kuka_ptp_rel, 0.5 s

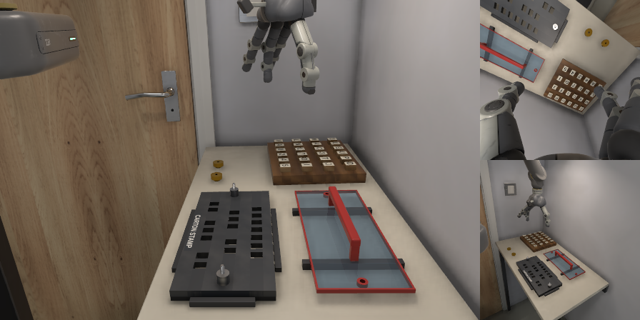R joints -12 30 4 110 -15 47 -100, 555 131 245, 0 0 -100, -26 96 0, 136, tips 0 -81 176, 30 124 157, 0 78 179, -30 124 157. Torso joints 947. Camera 347 -590 354, 13 92 -36, 99 -16 -4

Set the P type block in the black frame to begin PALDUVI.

PTP_REL {A1 3.64, A2 14.92, A3 9.15, A4 -15.31, A5 -11.43, A6 2.18, A7 -34.94}
GRIP(101.9)
SET_thumb({thumb_x 0.0, thumb_y 10.6, thumb_z 0.2})
SET_middle({middle_x 0.0, middle_y -19.4, middle_z -0.1})
SET_torso({t1 2.1})
